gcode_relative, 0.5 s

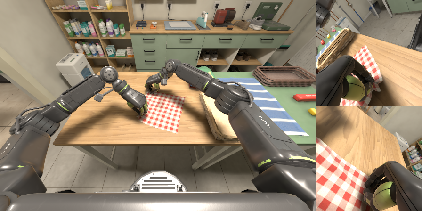R 601 36 13, 2 3 -100, 29 96 4, 6, tips 17 42 119, 20 59 123, 4 67 123, -13 66 122, -27 68 110. L 414 95 40, -2 -7 -100, 38 92 -7, 0, tips 13 -48 120, 19 -56 126, 4 -53 124, -13 -49 122, -28 -51 109. Base. Head 0 50. Camera 101 1 478, 64 0 -77, 0 -100 0

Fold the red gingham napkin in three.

T1 G91 G1 X-1.4 Y-2.7 Z0.7 A0.7 B-0.4 C0.0 S22.7
T1 M100 (thumb) -2.2 -22.7 8.9
T1 M100 (index) 0.2 11.7 3.6
T1 M100 (middle) 0.0 2.0 1.9
T1 M100 (ring) 0.0 1.0 0.0
T1 M100 (little) -0.1 1.2 0.0
